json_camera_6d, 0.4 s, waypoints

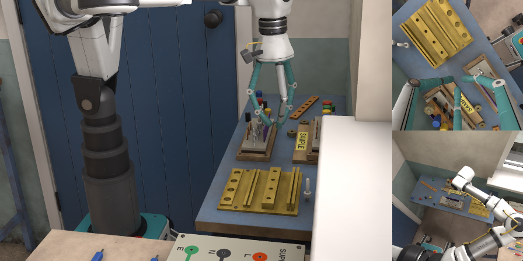R 181 -20 1157, 9 93 37, -16 -35 92, 18, tips 0 -15 200, 13 8 200, -13 8 199. Base. Camera 569, -7 -91 -41
{"arm": {"position": [0.181, -0.020, 1.157], "rotation": [-0.983, 0.144, -0.116, -0.160, -0.351, 0.923], "gripper": 0.018, "thumb": [0.000, -0.015, 0.200], "index": [0.013, 0.008, 0.200], "middle": [-0.013, 0.008, 0.199]}, "base": [0.000, 0.000, 0.000]}

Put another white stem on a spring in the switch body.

{"arm": {"position": [0.217, 0.071, 1.012], "rotation": [-0.989, 0.141, 0.041, -0.001, -0.280, 0.960], "gripper": 0.018, "thumb": [0.000, -0.015, 0.200], "index": [0.013, 0.008, 0.199], "middle": [-0.014, 0.008, 0.199]}, "base": [0.000, 0.000, 0.000]}
